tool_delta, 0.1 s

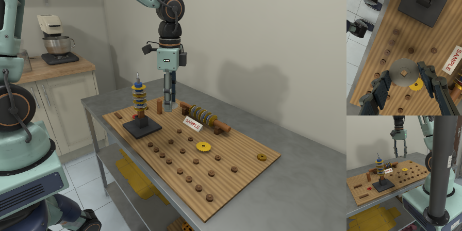R -9 299 610, 0 100 0, 18 0 98, 55. Base. Camera 510, 0 50 86, 100 -1 0

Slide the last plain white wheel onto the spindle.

R535526467500500492492 B500500500
